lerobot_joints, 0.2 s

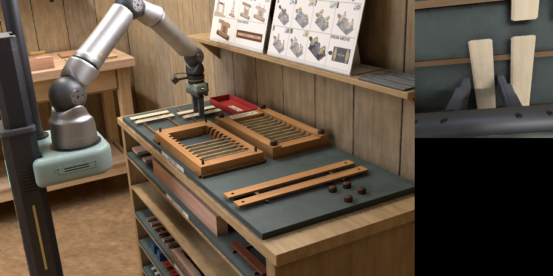R joints -25 45 -3 90 3 45 21, 572 224 40, 0 0 -100, 0 100 0, 44. Torso joints 480. Base. Camera -214 -1687 640, 37 87 -33, 91 -42 -8
{"j1.pos": -24.6, "j2.pos": 45.1, "j3.pos": -2.6, "j4.pos": 90.0, "j5.pos": 2.6, "j6.pos": 44.9, "j7.pos": 20.8, "grip.pos": 40, "t1.pos": 479.7, "forward.pos": 0.0, "left.pos": 0.0, "turn_left.pos": 0.0}

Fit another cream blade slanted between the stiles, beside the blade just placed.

{"j1.pos": -24.6, "j2.pos": 45.4, "j3.pos": -2.6, "j4.pos": 90.1, "j5.pos": 2.6, "j6.pos": 44.4, "j7.pos": 20.8, "grip.pos": 40, "t1.pos": 479.7, "forward.pos": 0.0, "left.pos": 0.0, "turn_left.pos": 0.0}
